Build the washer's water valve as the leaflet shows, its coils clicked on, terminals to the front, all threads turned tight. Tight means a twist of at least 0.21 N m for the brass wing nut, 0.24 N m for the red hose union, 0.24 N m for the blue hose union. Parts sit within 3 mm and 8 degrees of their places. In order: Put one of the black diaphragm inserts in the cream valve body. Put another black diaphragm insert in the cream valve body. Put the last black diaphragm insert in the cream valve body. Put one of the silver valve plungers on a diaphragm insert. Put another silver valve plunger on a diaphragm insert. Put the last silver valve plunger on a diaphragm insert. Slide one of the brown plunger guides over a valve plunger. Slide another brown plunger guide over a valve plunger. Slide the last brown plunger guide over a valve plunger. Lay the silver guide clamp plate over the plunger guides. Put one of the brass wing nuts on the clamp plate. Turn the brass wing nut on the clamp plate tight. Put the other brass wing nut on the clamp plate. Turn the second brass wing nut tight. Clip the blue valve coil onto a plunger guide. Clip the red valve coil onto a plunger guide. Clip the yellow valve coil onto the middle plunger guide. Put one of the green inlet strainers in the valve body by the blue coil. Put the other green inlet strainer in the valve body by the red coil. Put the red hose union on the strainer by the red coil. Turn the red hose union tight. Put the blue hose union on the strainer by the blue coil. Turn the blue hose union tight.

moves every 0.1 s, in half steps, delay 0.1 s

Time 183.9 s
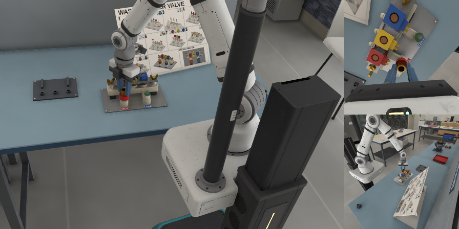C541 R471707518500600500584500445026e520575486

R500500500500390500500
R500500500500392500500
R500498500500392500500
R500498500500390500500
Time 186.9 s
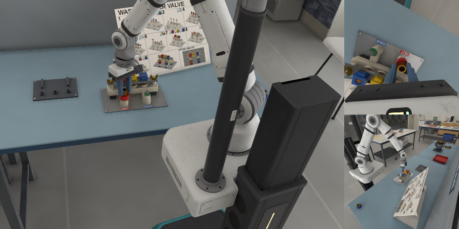C541 R471707519500600500429500430026e520575486

hold
R500500500500500500474
hold
hold
R500500500500506500500
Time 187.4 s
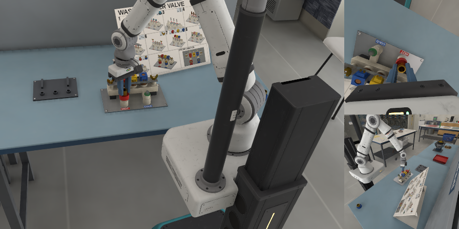C541 R471708518500600500429500430021e520575486

R500500500500542500500
R500500500500582500500
R501500502500606500500
R501500502500610500500
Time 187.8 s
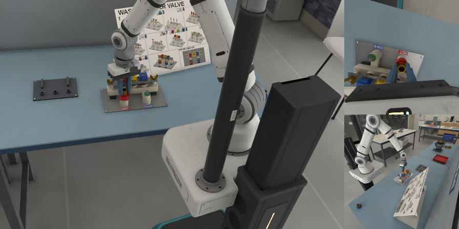C541 R471708518500600500408500462021e520575486

R503500501500610500500
R503500501500610500500
R503500501500610500500
R503500501500610500500
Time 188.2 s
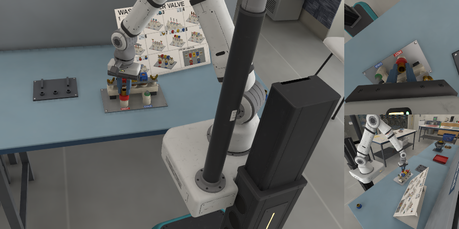C541 R471708518500600500408500538021e520575486

R503500501498608501500
R503500501498608501500
R503500501500610500500
R503500501500610500500
